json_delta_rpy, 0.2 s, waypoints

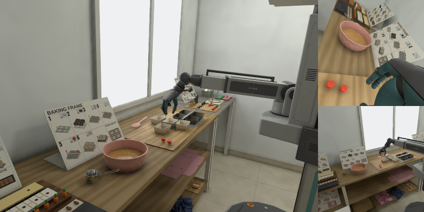R 598 397 194, 0 -1 -100, 34 94 -1, 38, tips 15 21 122, 24 74 123, 7 74 123, -9 32 79, -18 32 70. Base. Camera -222 1418 570, 64 -72 -25, -74 -67 4

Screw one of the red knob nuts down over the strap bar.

{"arm": {"position": {"x": -7.4, "y": 44.6, "z": -17.0}, "rotation": {"roll": 0.4, "pitch": 0.1, "yaw": 3.5}, "thumb": {"thumb_x": 0.1, "thumb_y": -0.2, "thumb_z": 0.0}, "index": {"index_x": 0.0, "index_y": -0.5, "index_z": 0.0}, "middle": {"middle_x": 0.0, "middle_y": 0.1, "middle_z": 0.0}, "ring": {"ring_x": 0.0, "ring_y": -0.1, "ring_z": -0.5}, "little": {"little_x": 0.2, "little_y": 0.1, "little_z": 0.5}}, "base": {"forward": 0.0, "left": -0.2, "turn_left": 0.0}}
